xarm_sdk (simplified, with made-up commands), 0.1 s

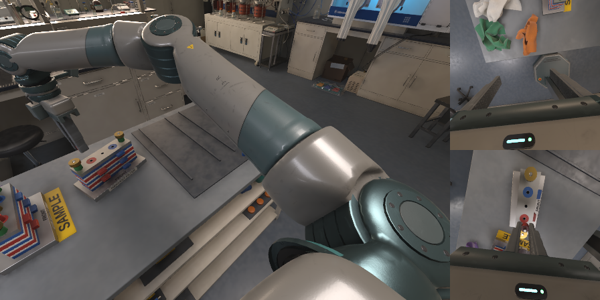R 741 -44 176, 0 -1 -100, -96 -27 1, 18. L 385 380 380, -1 -1 -100, 0 -100 1, 128. Base. Head -43 42. Camera 117 -54 571, 53 -51 -67, -69 -73 0
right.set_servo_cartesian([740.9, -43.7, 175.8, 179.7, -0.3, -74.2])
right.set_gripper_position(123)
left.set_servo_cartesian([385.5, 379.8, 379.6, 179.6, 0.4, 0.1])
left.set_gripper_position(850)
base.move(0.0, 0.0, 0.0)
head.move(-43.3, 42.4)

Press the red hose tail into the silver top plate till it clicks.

right.set_servo_cartesian([743.1, -38.8, 175.4, 179.9, -0.3, -73.6])
right.set_gripper_position(54)
left.set_servo_cartesian([384.9, 378.7, 380.2, 179.6, 0.4, 0.0])
head.move(-43.2, 42.3)
